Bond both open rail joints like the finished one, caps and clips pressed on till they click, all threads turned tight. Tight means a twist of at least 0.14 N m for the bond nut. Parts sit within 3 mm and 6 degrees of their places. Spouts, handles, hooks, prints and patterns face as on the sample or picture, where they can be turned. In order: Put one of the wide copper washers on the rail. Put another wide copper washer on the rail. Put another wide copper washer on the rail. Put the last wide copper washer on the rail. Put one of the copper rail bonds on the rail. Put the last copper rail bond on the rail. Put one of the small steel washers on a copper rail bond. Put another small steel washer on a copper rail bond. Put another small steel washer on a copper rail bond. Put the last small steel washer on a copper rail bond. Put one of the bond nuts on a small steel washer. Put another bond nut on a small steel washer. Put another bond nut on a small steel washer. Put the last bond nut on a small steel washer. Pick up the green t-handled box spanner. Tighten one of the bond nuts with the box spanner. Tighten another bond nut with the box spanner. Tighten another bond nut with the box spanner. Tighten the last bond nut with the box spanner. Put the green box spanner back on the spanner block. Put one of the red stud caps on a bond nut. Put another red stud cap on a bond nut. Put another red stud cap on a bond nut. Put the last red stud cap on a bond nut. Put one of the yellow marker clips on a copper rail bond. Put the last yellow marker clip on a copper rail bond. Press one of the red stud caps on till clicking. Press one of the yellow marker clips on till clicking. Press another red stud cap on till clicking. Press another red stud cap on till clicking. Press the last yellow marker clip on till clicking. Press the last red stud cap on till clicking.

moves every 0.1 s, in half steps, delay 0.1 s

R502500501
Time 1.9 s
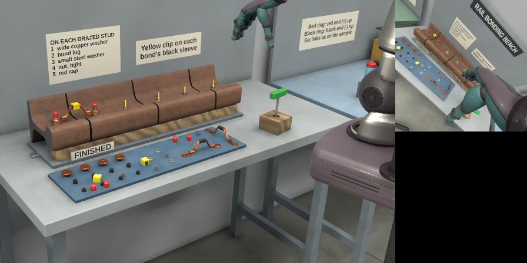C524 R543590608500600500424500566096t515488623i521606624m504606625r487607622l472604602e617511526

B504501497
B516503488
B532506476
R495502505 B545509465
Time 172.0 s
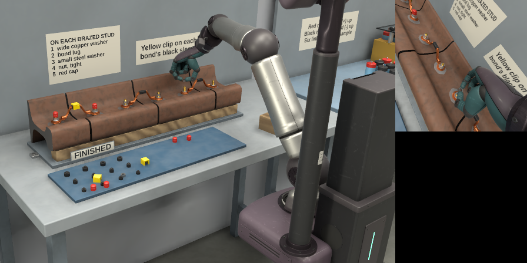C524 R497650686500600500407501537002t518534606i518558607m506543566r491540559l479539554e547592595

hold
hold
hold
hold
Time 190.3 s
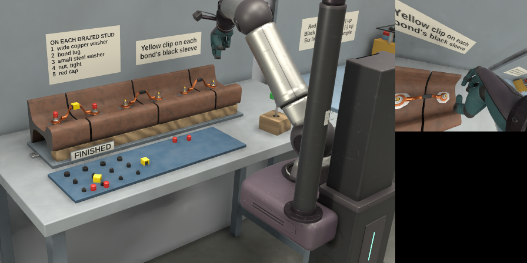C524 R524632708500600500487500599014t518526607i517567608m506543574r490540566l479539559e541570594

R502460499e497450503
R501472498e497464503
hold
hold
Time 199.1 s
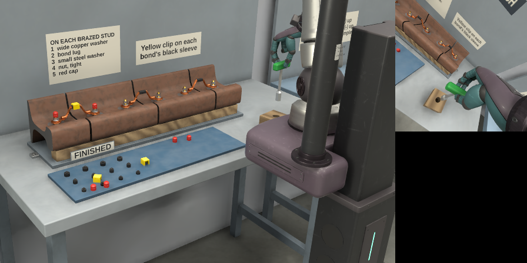C524 R577625670500600500429500570014t515533624i524562625m506562625r490542556l478542551e576522586

R462478525501486498500
R429472547501478498500
R408472561500474500500
R393476572500470500500
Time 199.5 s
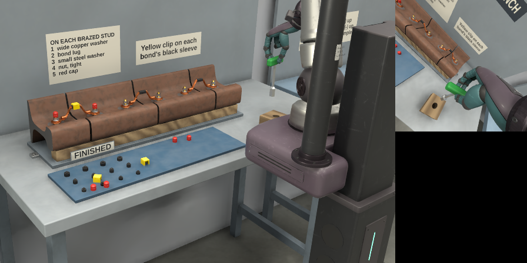C524 R570622675500600500423500564014t515533624i524562625m506562625r490542556l478542551e574523587

R385478576500468500500
R385480578500468500500
R383480577502468501500
R385484578502468501500e458556575
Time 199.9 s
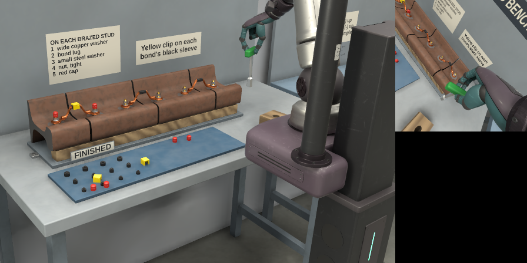C524 R551618688501600500413501549014t515533624i524562625m506562625r490542556l478542551e569528597

R383486577502468501500e455564579
R385490576500468500500
R396496568499470502500t504527489i497485494r500501500
R421508551501478502500
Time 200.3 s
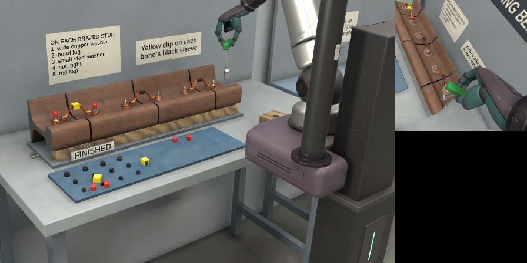C524 R531616701501600500405501532014t515533624i524562625m506563625r490542556l478542551e562538610

R452518532501486502500
R477514514
R492508506
Rt504528488i498484494m500486494
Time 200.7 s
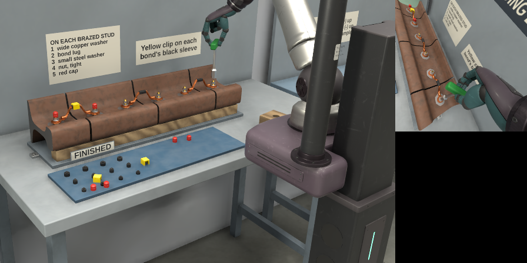C524 R523619707500600500403500524014t515533624i523562625m506562625r490543556l478542551e559546618

hold
hold
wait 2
Rt503527489m498487494
hold
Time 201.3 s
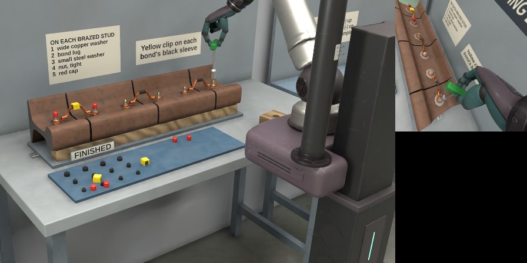C524 R523619707500600500403500524014t515533624i524562625m507562625r490543556l478542551e559547619

hold
R502502499
R502508499
R502516499
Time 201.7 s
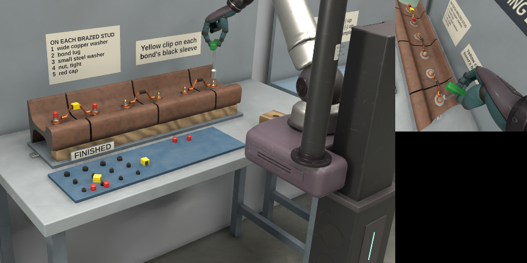C524 R523619707500600500403500524014t515533624i524562625m506562625r490543556l478542551e559547619

R502518499
R501518498
R501514498500508500500
R500508500500546500500
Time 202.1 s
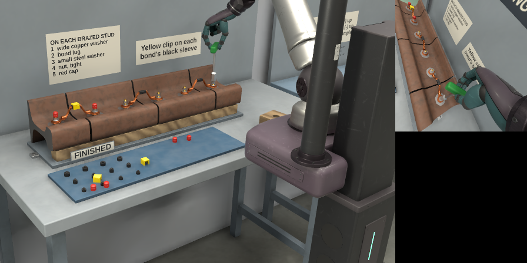C524 R523622708500600500403500524014t515533624i524562625m506562625r490543556l478542551e559548620

R500504500501590498500e454454435
R502504499501624498500
R503504497501636498500
R504504499502634501500t504528488e380498410
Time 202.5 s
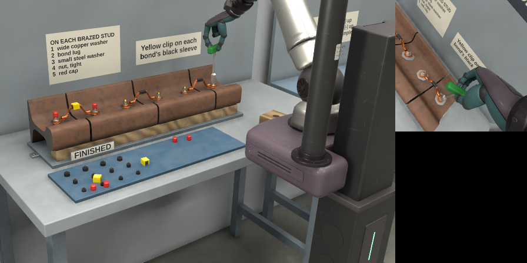C524 R523623708501600499420501560014t515533624i524562625m506562625r490543556l478542551e554542612

R504504499502628501500
R504504501502626499500
R502502499502626499500t504529487i497484494m500486493
R502502499502628499500
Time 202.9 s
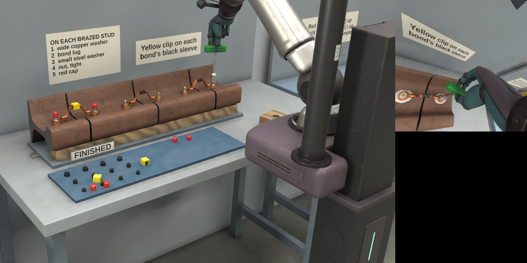C524 R523623708500600499482501598014t515533624i524562625m506562624r490543556l478542551e533544598

R502500499502634499500
R502498499503628497500t504530486i498483493e421642522
R502490499503590497500m499485493
R501484496501534496500t504531486
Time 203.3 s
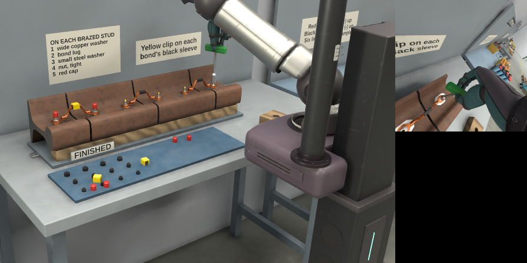C524 R524623708499600500553501585014t515533624i523562625m507562624r490543556l478542551e513565595

R503482497500462500500i498482493
R502488499498406499500
R502496499498378499500
R501500498500372500500t504530487i497484494e609370510
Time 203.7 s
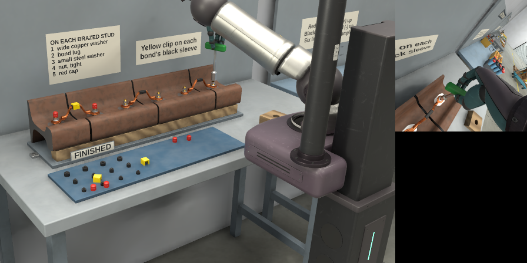C524 R523621708500600499550501587014t515533624i524561625m507562624r490543556l478542551e514564594

R501500498502372501500
R499496498502372501500t504529487m498486493
R499494498502370501500e651438569
R498490499503366503500t504528488i497485494m499487494
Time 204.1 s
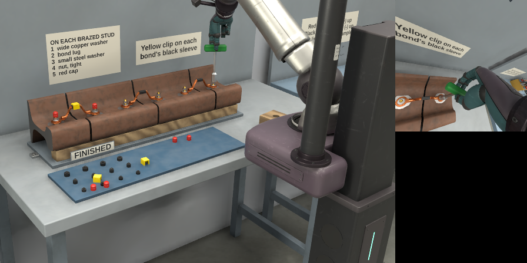C524 R523623708501600498479502598014t515533624i524561625m507562624r490543556l478542551e534544598

R498490499503362505500
R500490500501358504500t505529488i497484494m499486494e594546603
R502496499501380504500e562560590
R505510497501422504500
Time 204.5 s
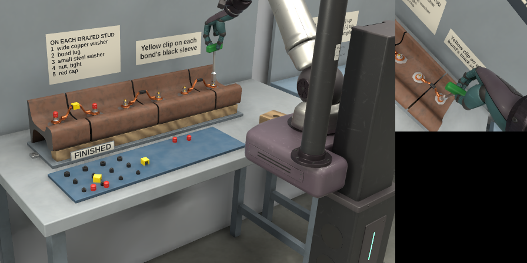C524 R522622708502600500417502555014t515533624i523562625m507562624r490543556l478542551e554542612

R505514497499488504500
R503510497499558502500
R501504498500608500500
R501506498500632500500e418456408
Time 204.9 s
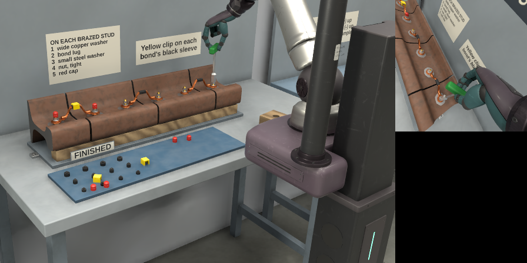C524 R523623708500600500407500536014t516533624i523562625m506561624r490543556l478542551e557546617

R504506499500636500500
R504506499500632500500t503529488m500487494
R504506499502628499500e349552424
R504504501502626499500
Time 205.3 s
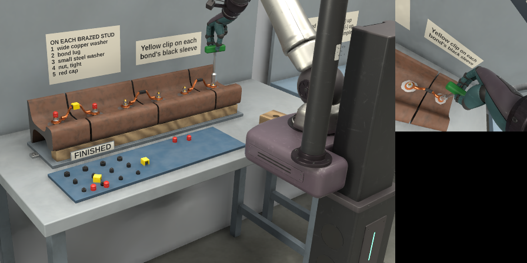C524 R523623708500600499457501590014t516533624i523562625m506561624r490543556l478542551e543541603

R502504501502626499500
R501502498502632499500
R501502498502636499500e400654509
R501502496503610497500
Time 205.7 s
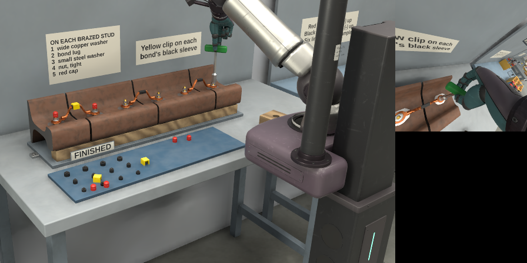C524 R524623708499600499527501596014t515533624i523562625m507561624r490543556l478542551e519556594

R501502496501568496500
R503502497
hold
hold
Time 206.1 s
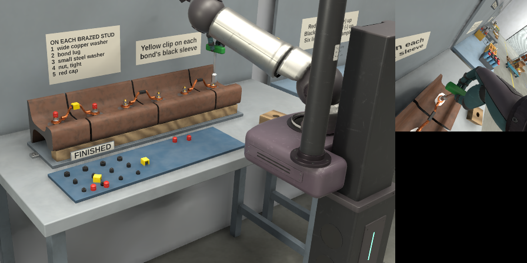C524 R523623708500600500568500573014t515533624i523562625m507562624r490543556l478542551e511571597

hold
R502494501
R502486501500494500500
R502484501500454500500t502529488i499485494m499488494
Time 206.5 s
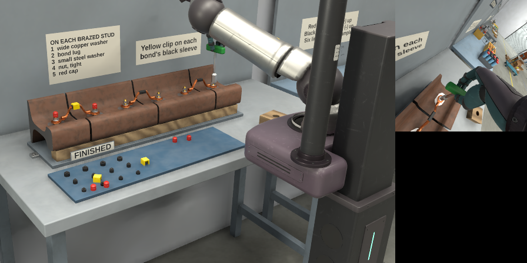C524 R523623708500600500569500572014t515533624i523562625m507562624r490543556l478542551e511572597

R502488499500410500500
R501494496500380500500
R501498496500372500500e601366501
R501498498502372501500
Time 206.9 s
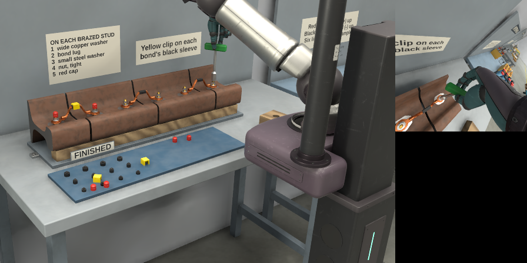C524 R523622708500600499528501596014t514533624i524561625m507562624r490543556l478542551e516560594

R500496500502372501500
R500494500503370503500e655430568
R498490499503364503500
R499490498503358503500
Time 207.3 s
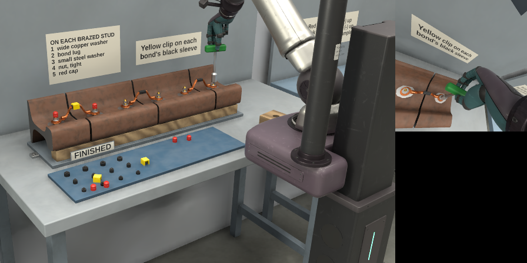C524 R523623708502600498456502590014t514533624i524561625m507562624r490543556l478542551e539541600

R499490498501354504500
R502496499501374504500
R504506499501418504500t505528488i497486495m499486494
R504512499501482504500e507518519
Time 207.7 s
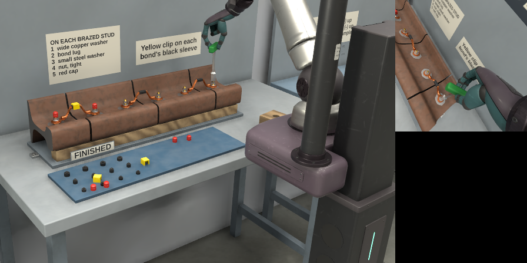C524 R522622708501600500406501534014t514533624i524561625m507562624r490543556l478542551e556545616

R502510499499552502500e472478465
R503506497500604500500
R503504497500630500500
R505506497500636500500
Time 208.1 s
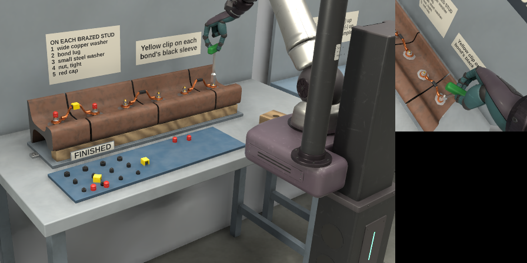C524 R523623708501600500418501558014t515533624i524561625m507562624r490543556l478542551e555544614

R504506499500634500500e372512416
R504506501500628500500t504529487i498485494
R502504501502626499500
R502504499502626499500e342622449
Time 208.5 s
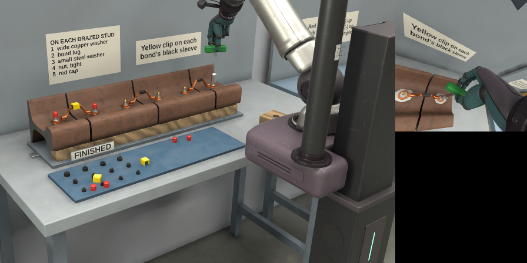C524 R523623708500600499480501598014t515533624i524561625m507562624r490543556l478542551e537542600

R501502498502632499500t505530487i497485494m499486493
R501502498502638499500
R501496498503614497500t505531486i497484494
R502488499501572496500
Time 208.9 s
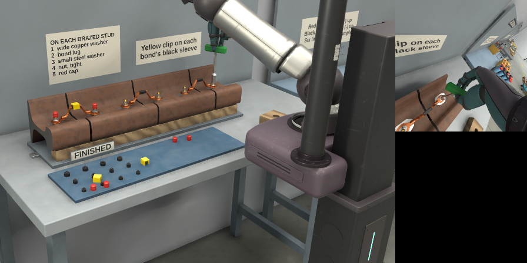C524 R523623708499600499552501586014t515533624i523561625m507562624r490543556l478542551e514563594

R503484497501504498500t505532485m499485493
R502484499500436500500
R501490496500392500500e549392472
R501496498500374500500e587372493
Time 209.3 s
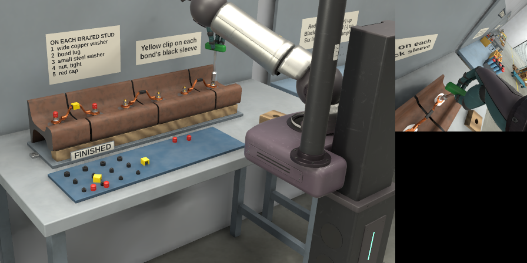C524 R523622708500600499551501586014t515533624i524561625m507562624r490543556l478542551e512567595

R502500499500372500500t505531486m499486493
R502500501502372501500
R501496498502372501500t504530487e655416562
R499490498503366503500
